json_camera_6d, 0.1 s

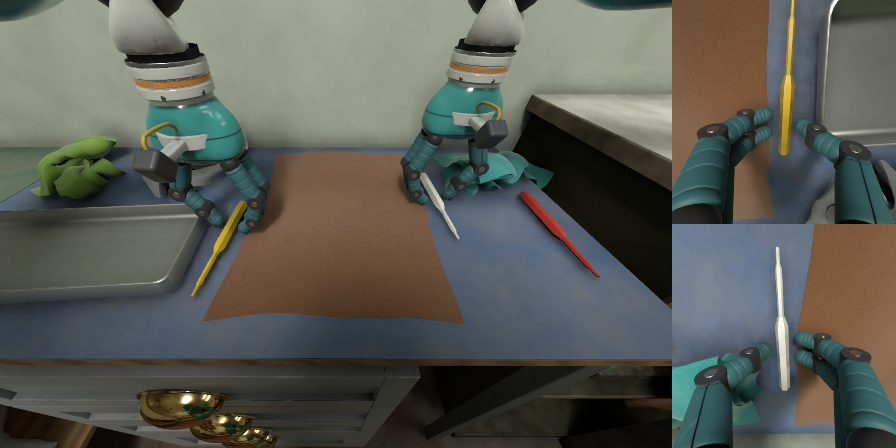R 151 -50 364, 0 73 68, -100 3 -4, 25, tips 0 -22 145, 12 20 146, -12 20 146. L -139 -9 316, 0 73 69, -100 -4 4, 23, tips 0 20 145, 12 -20 146, -12 -20 146. Base. Head 0 43. Camera 1049, 0 -73 -68
{"right": {"position": [0.151, -0.050, 0.364], "rotation": [0.045, 0.680, -0.732, -0.999, 0.027, -0.037], "gripper": 0.025, "thumb": [0.000, -0.022, 0.145], "index": [0.012, 0.020, 0.146], "middle": [-0.012, 0.020, 0.146]}, "left": {"position": [-0.139, -0.009, 0.316], "rotation": [-0.059, 0.686, -0.726, -0.998, -0.043, 0.041], "gripper": 0.023, "thumb": [0.000, 0.020, 0.145], "index": [0.012, -0.020, 0.146], "middle": [-0.012, -0.020, 0.146]}, "base": [0.000, 0.000, 0.000], "head": [0.003, 0.749]}

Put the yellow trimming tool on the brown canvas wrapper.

{"right": {"position": [0.152, -0.047, 0.366], "rotation": [0.044, 0.678, -0.734, -0.999, 0.032, -0.031], "gripper": 0.020, "thumb": [0.000, -0.019, 0.146], "index": [0.012, 0.017, 0.147], "middle": [-0.012, 0.017, 0.147]}, "left": {"position": [-0.140, -0.009, 0.317], "rotation": [-0.059, 0.686, -0.725, -0.998, -0.041, 0.042], "gripper": 0.018, "thumb": [0.000, 0.018, 0.146], "index": [0.012, -0.017, 0.147], "middle": [-0.012, -0.017, 0.147]}, "base": [0.000, 0.000, 0.000], "head": [0.003, 0.749]}
